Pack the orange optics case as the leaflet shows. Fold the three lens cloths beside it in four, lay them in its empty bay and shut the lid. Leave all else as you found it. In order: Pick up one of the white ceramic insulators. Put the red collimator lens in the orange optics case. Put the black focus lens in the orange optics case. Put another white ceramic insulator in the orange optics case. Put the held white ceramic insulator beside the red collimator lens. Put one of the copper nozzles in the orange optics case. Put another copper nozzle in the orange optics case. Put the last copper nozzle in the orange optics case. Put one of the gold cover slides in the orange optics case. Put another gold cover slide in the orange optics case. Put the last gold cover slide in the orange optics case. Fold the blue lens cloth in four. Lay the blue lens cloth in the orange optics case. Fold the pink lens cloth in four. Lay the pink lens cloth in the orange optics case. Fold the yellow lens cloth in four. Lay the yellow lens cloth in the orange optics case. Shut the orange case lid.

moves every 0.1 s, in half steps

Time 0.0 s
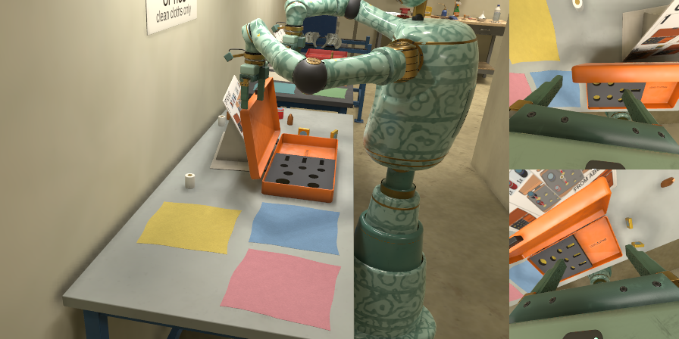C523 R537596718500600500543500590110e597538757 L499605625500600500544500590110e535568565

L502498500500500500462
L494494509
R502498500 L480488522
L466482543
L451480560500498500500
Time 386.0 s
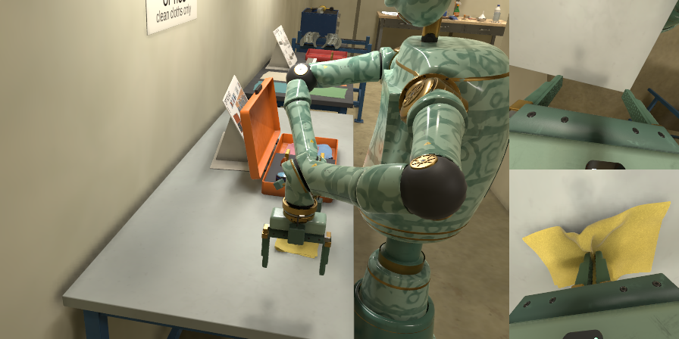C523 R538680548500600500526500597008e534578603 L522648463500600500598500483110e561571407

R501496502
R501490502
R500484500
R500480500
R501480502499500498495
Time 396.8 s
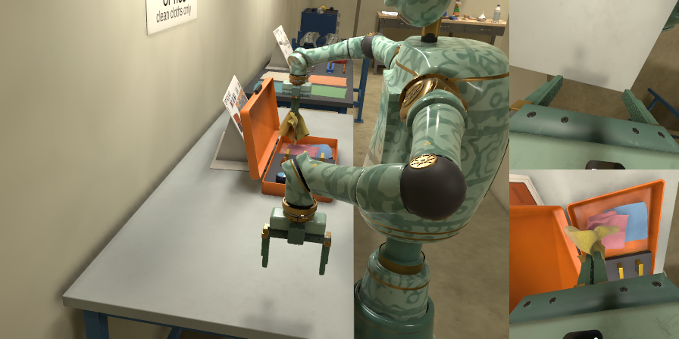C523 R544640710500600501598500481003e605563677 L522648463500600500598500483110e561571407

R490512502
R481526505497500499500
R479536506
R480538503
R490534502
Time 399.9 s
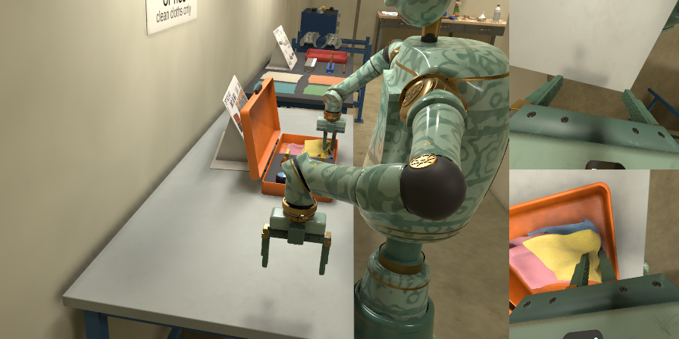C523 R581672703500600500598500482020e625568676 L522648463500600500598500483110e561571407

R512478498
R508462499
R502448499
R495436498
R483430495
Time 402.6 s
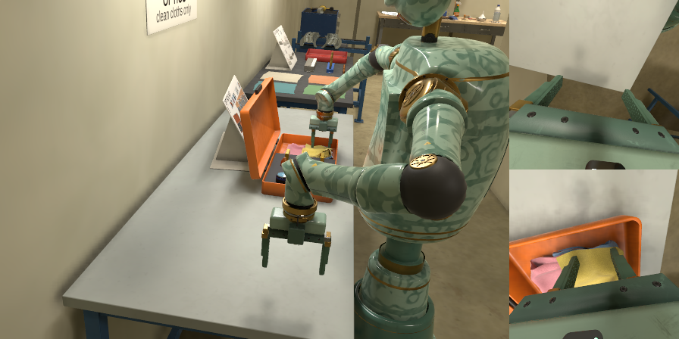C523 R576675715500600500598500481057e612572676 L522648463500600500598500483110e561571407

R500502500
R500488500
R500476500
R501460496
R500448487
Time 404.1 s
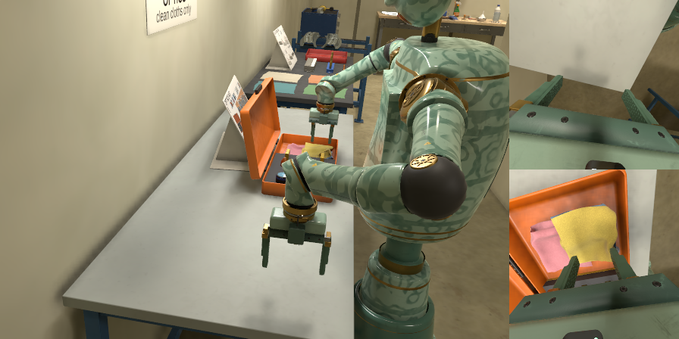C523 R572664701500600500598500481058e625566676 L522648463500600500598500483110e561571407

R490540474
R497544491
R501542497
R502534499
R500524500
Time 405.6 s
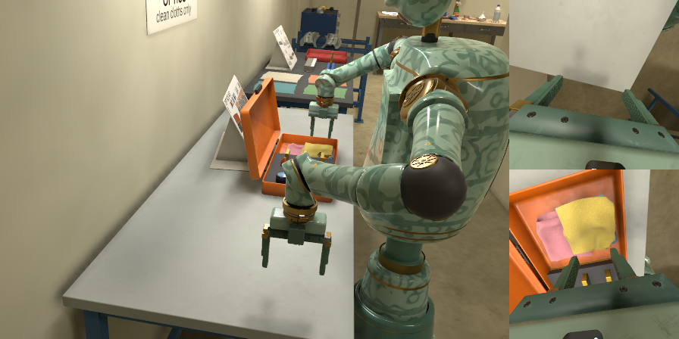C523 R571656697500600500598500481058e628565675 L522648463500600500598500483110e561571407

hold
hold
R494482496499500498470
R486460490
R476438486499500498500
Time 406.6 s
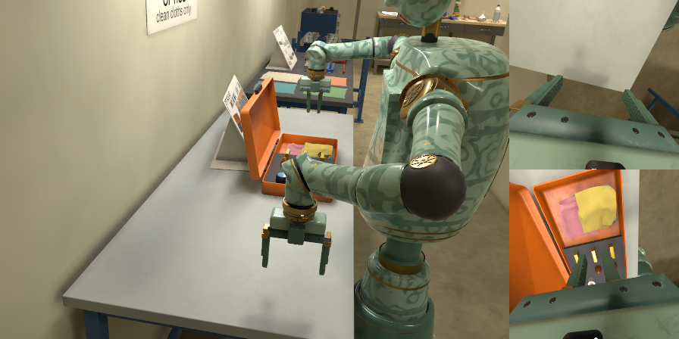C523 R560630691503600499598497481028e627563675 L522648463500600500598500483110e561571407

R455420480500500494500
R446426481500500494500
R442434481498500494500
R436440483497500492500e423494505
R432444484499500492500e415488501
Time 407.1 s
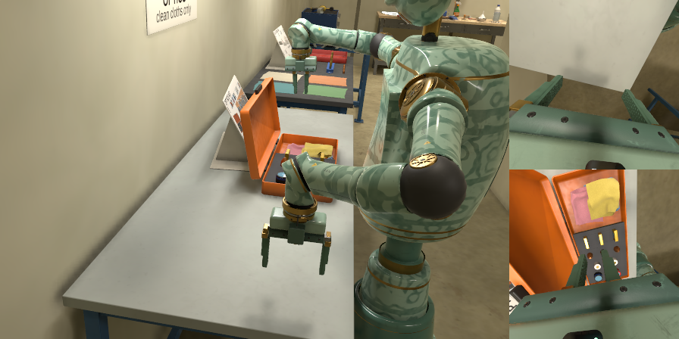C523 R544609686510600498598490481028e611563677 L522648463500600500598500483110e561571407

R431446485500500494500e411482496
R427452486500500494500
R425456487499500492500
R429472492
R433486497501500496500e421474471 Le500500500
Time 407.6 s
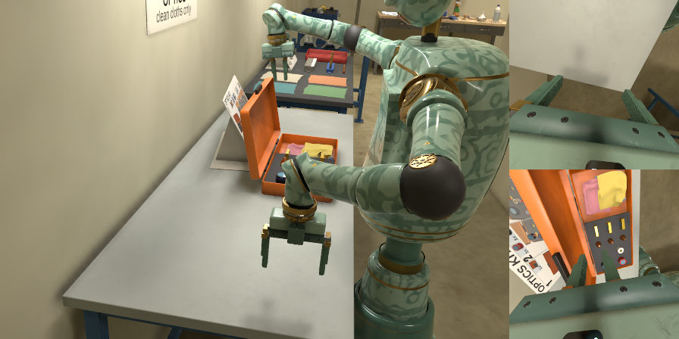C523 R526599683515599496597484480028e587557673 L522648463500600500598500483110e561571407

R439500501501500496500
R439508503499498496500
R442516504499500496500
R444518505501500497500
R453516506
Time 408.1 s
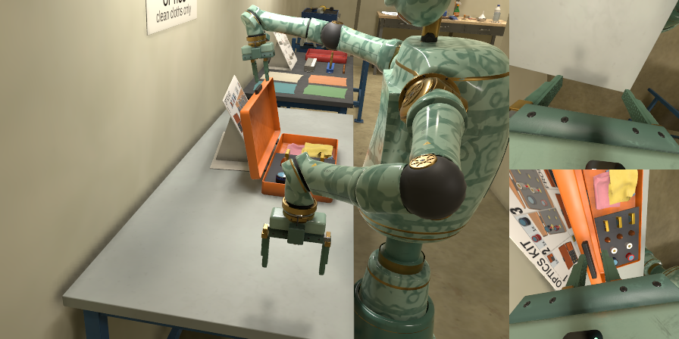C523 R509601684520598495596479481028e566554662 L522648463500600500598500483110e561571407

R467512503502500499500
R484508504
hold
R501500502500498500500
hold
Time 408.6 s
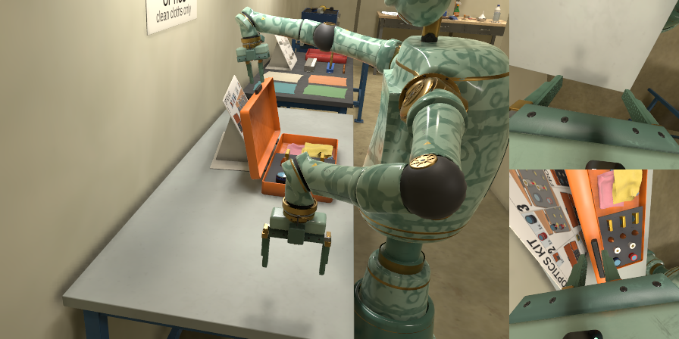C523 R505603684521598496596479481028e559555656 L522648463500600500598500483110e561571407

hold
R506510498
R510520498501502502500
R511524500
R508520499
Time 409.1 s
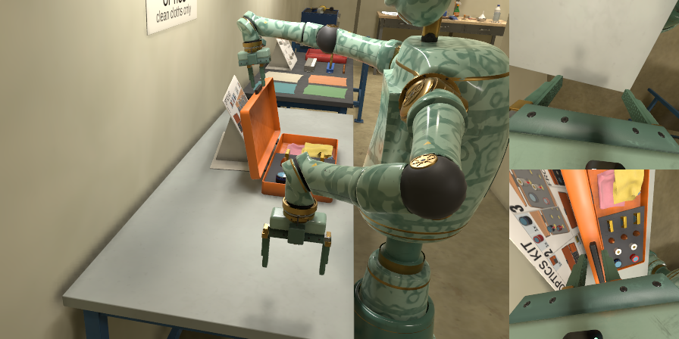C523 R506607684520598496596480480028e562557659 L522648463500600500598500483110e561571407

R506512498
R506506498
R514500497501500508500
R522494496504500518500
R530490495503500520500
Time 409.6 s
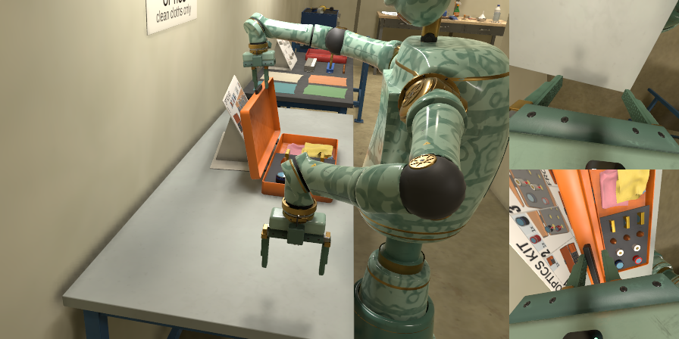C523 R509608683514599498597486480028e571559666 L522648463500600500598500483110e561571407

R532490495502500516500
R536494493502500516500
R540494492502500516500
R546496492502500518500
R550498490503500520500
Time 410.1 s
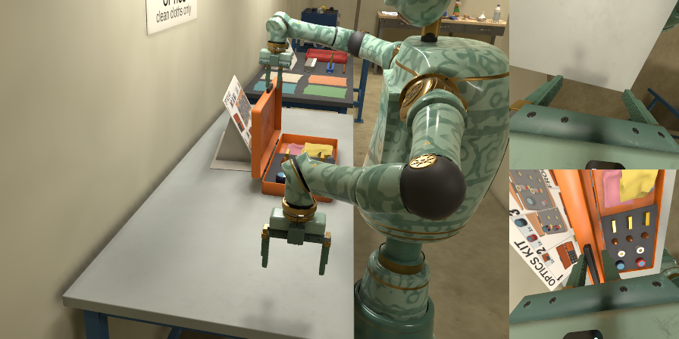C523 R520606681495600501598505480028e591562674 L522648463500600500598500483110e561571407

R550500490503500520500
R548500491503500520500
R546502492503500520500
R544504492503500520500
R544506492502500518500
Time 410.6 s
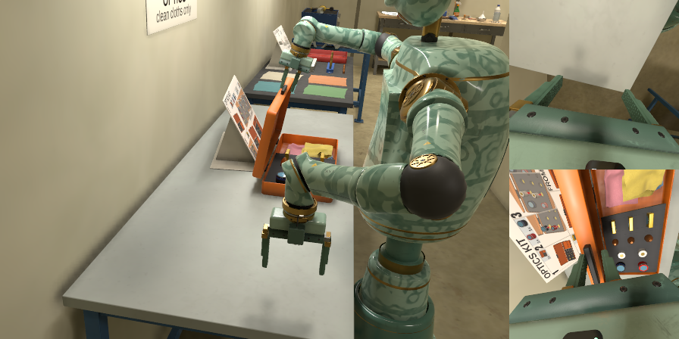C523 R533606679475597505595525481028e615563677 L522648463500600500598500483110e561571407

R541508491502500518500
R538508493504500516500
R534508494503500514500e562500488
R530508495502500510500e549504488
R524508495500500506500
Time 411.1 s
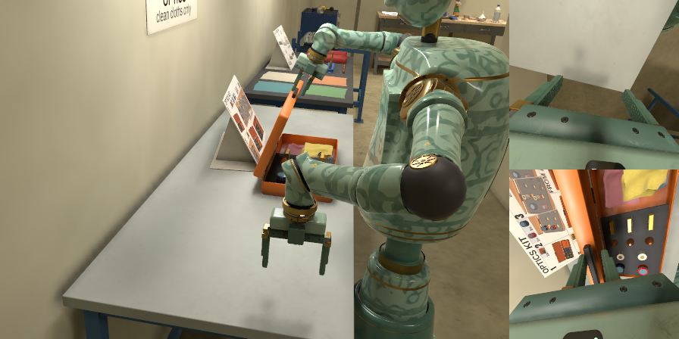C523 R542609677463593508591538482028e633562674 L522648463500600500598500483110e561571407

R514504497
R504502499
hold
hold
hold
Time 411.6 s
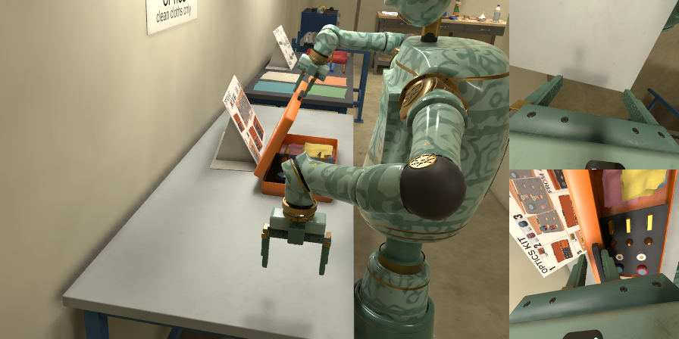C523 R543609677463592508591538482028e635562673 L522648463500600500598500483110e561571407

hold
hold
R503498501
hold
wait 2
R508502497501500502500
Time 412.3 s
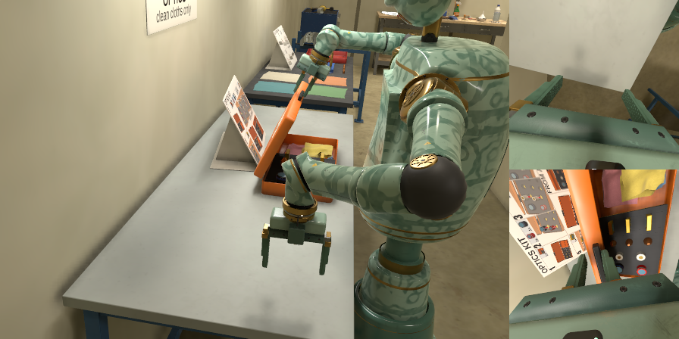C523 R543609677463592508591538482028e635562673 L522648463500600500598500483110e561571407

R518508496501500504504
R530512493499500504500
R538516493500500506500
R542522493502500506500
R542526493502500506504
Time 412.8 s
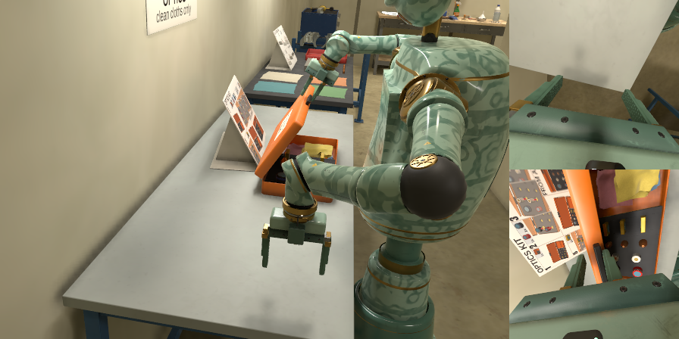C523 R550612675459591508589542482032e646561669 L522648463500600500598500483110e561571407

R540528492500500506500
R540528492500500506500e543506472
R538530493502500506500e543510472
R538532493502500506504
R536532493500500506500
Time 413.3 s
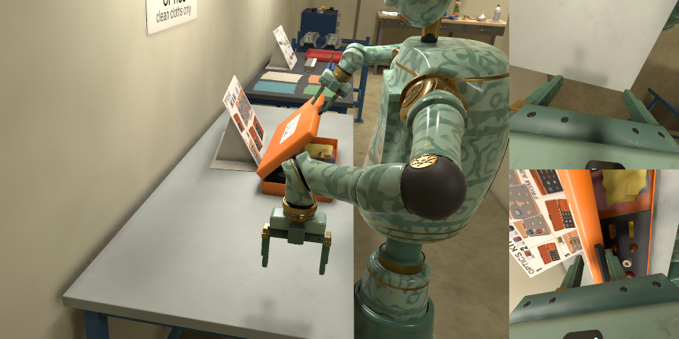C523 R561620673454588510586547483040e658562661 L522648463500600500598500483110e561571407

R534534494499500504500
R531536493501500504500
R530540493502500506503
R528540494500500506500e527512475
R526538495500500506500e523514477
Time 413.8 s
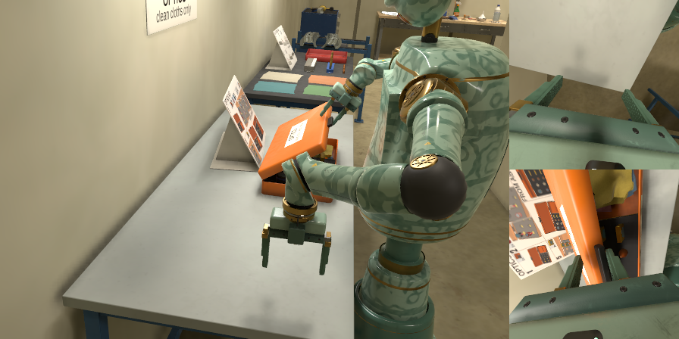C523 R570632671448585510583553483044e666564654 L522648463500600500598500483110e561571407

R526542495502500506500e518516479
R524544495502500506504
R520542497500500506500
R518542498499500504500
R516542498501500504500
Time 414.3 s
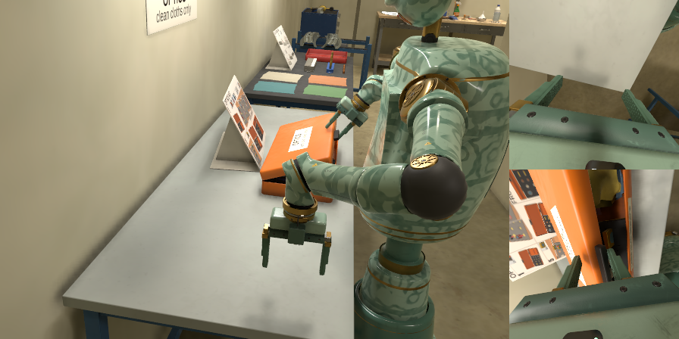C523 R576642670444582511580557484048e670568649 L522648463500600500598500483110e561571407

R516542498501500504503
R512540498502500506500e509528488
R510536498502500506500e507526489
R506534498e502524493 Le500502500
R506534498501500502500
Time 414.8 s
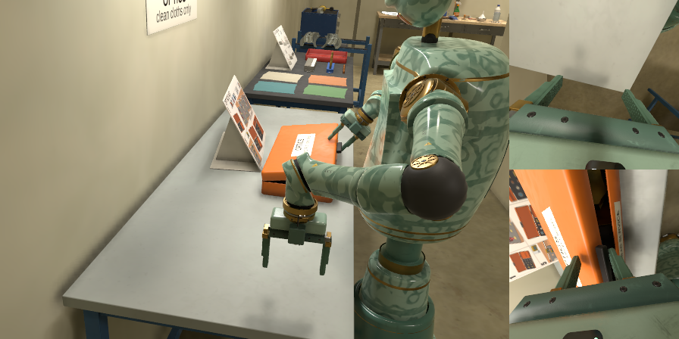C523 R579655669440579512578561484052e672574647 L522648463500600500598500483110e561571407

R504530499499500504500
R504528499499500504503
R502524499
R500520500501500502500
R500516500
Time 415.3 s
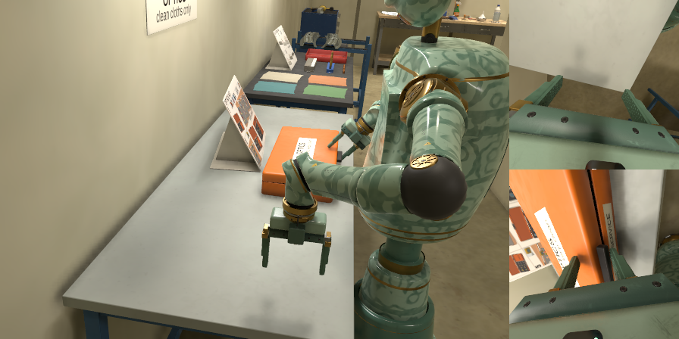C523 R580663669438577513576564485056e671579646 L522648463500600500598500483110e561571407

R500512500501500502500
R500510500501500502500
R500508500501500502500
hold
hold
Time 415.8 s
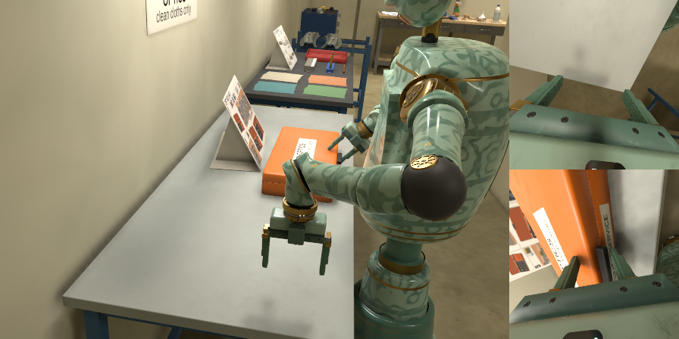C523 R580665669436576513574566485056e671581645 L522648463500600500598500483110e561571407

hold
R501506502
R501510502
R499512503e505526483
R499514503e510542469
hold
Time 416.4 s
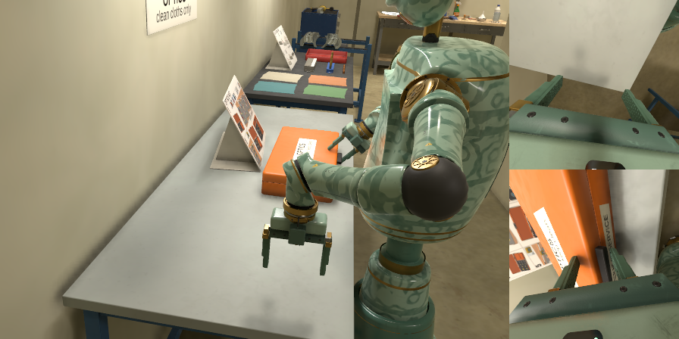C523 R580665669435574513573567486057e672584642 L523648463500600500598500482110e561571407

hold
hold
hold
R501508502498502494540
R503502501498500494540e498492507
R504498501499500496540e496484512
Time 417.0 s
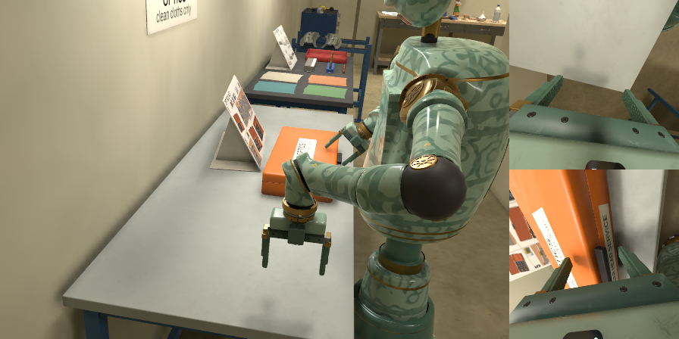C523 R580665669436575513574566485096e673584642 L522648463500600500598500483110e561571407

R506492500499500498524e501480508
R510490498e501484504
R510488498e506486498
R509482497e509478497
R512472498e510466498
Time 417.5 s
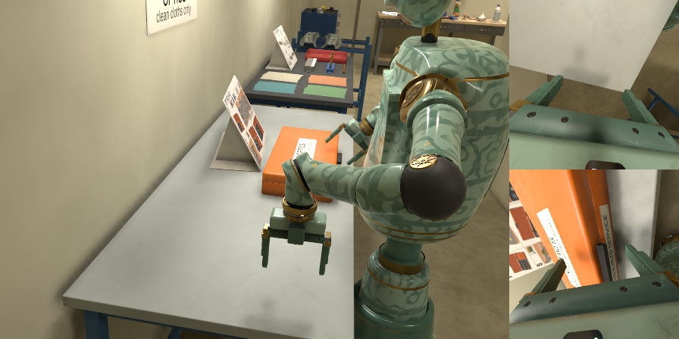C523 R582662669436576513574565485110e674579642 L522648463500600500598500483110e561571407

R515462501e508450505
R514450503e502436510
R511438507e500422511
R505426509e496416508
R502422512e492408507
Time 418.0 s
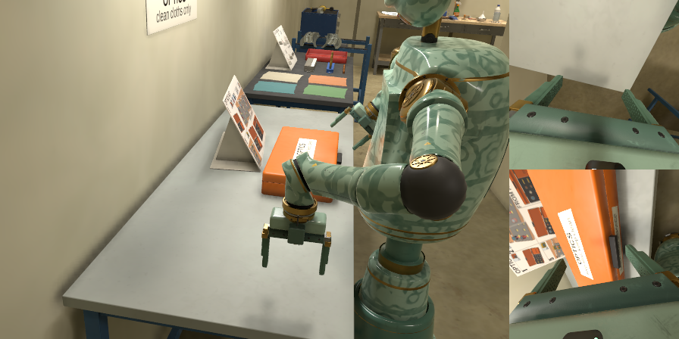C523 R586645670436576513575565485110e674561644 L522648463500600500598500483110e561571407

R500422513e486412503
R498434511e489430498
R495450508e493456494
R496472508e500480494
R499492503e499496498
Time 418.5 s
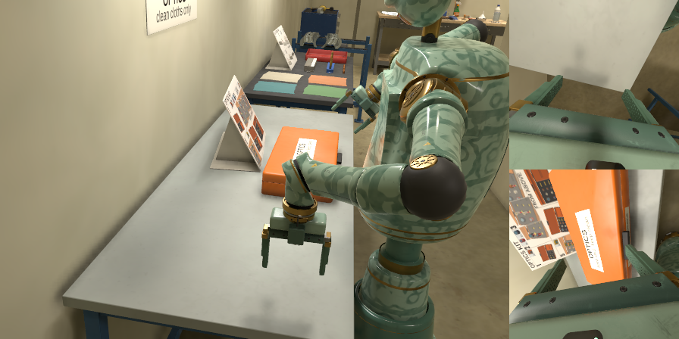C523 R585632673436576513575565485110e672545644 L522648463500600500598500483110e561571407

hold
hold
hold
hold
hold
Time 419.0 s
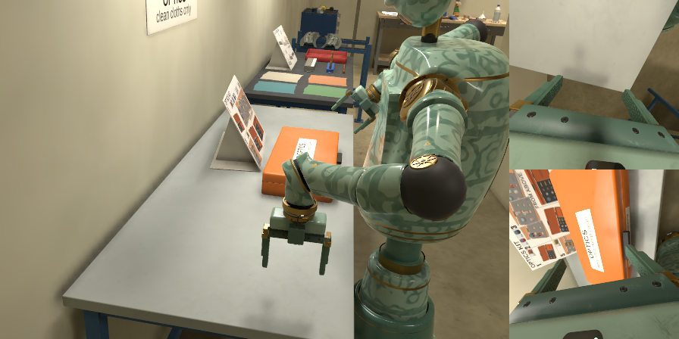C523 R585632673436576513574565485110e672545644 L522648463500600500598500483110e561571407

hold
hold
hold
hold
hold
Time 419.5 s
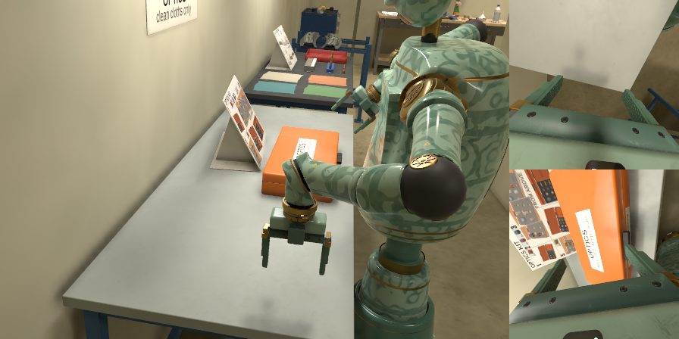C523 R585632673436576513574565485110e672545644 L522648463500600500598500483110e561571407

done
